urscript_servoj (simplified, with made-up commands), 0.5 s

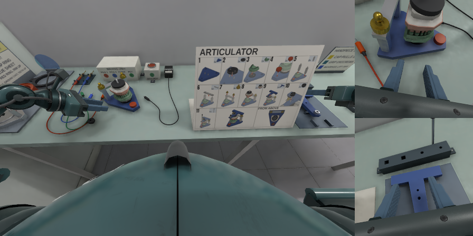R joints 95 97 -103 93 -85 31 -7, 490 -579 82, 79 0 -62, 0 -100 -1, 52. L joints 65 91 -77 120 -80 36 -21, 439 308 55, 52 -49 -70, -68 -74 1, 36. Torso joints 322. Base. Head 0 52. Camera 104 0 403, 62 0 -79, 0 -100 0
right: servoj([1.6593, 1.6961, -1.7937, 1.6259, -1.4814, 0.5354, -0.1269])
right: rq_move(134)
left: servoj([1.1413, 1.5858, -1.3412, 2.1002, -1.3937, 0.6342, -0.3743])
left: rq_move(171)
set_torso([0.322])
set_base([0.000, 0.000, 0.0000])
set_head([0.0014, 0.9083])

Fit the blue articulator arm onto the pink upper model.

right: servoj([1.5849, 1.5918, -1.8584, 1.5277, -1.4342, 0.3960, -0.1548])
